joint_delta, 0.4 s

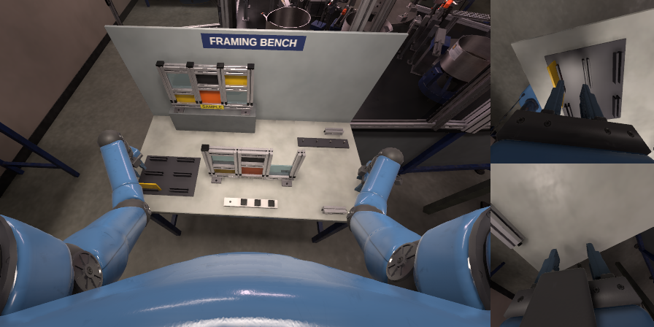R joints 38 26 59 0 -85 -104, 474 -530 68, 0 0 -100, 91 -42 0, 54. L joints 30 27 66 0 -93 -145, 527 471 114, 0 0 -100, 90 -43 0, 32. Torso joints 845. Base. Camera 95 -1 909, 50 0 -86, -1 -100 0

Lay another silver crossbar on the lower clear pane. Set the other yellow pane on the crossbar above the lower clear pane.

R499498505500497501500 L501500499501501499500 B566412595
